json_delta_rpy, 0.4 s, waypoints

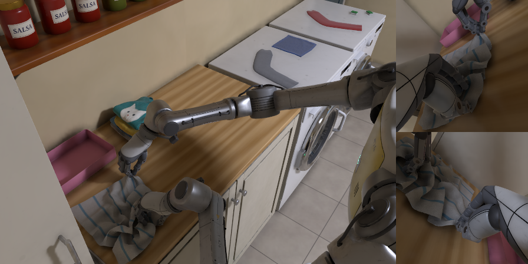R 787 47 40, 15 3 -99, 40 91 8, 0, tips 19 53 130, 18 64 135, 5 56 133, -11 56 131. L 641 169 19, 13 6 -99, -99 -4 -13, 24, tips 15 -30 134, 25 -70 135, 6 -71 135, -11 -66 131. Base. Camera 265 660 915, 31 -68 -67, -91 -41 0

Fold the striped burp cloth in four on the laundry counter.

{"right": {"position": {"x": 4.8, "y": -12.1, "z": 0.7}, "rotation": {"roll": -0.1, "pitch": 0.1, "yaw": -1.6}, "thumb": {"thumb_x": 1.9, "thumb_y": 24.2, "thumb_z": -14.2}, "index": {"index_x": 3.9, "index_y": -24.5, "index_z": -10.2}, "middle": {"middle_x": 0.7, "middle_y": -5.6, "middle_z": -3.1}, "ring": {"ring_x": 0.0, "ring_y": -0.1, "ring_z": 0.0}}, "left": {"position": {"x": 0.1, "y": 0.0, "z": -0.4}, "grip": 0.24, "thumb": {"thumb_x": 0.2, "thumb_y": 0.5, "thumb_z": 0.1}, "index": {"index_x": 0.0, "index_y": 0.1, "index_z": 0.0}, "ring": {"ring_x": 0.0, "ring_y": 0.1, "ring_z": 0.0}}, "base": {"forward": 0.0, "left": -0.1, "turn_left": 0.0}}
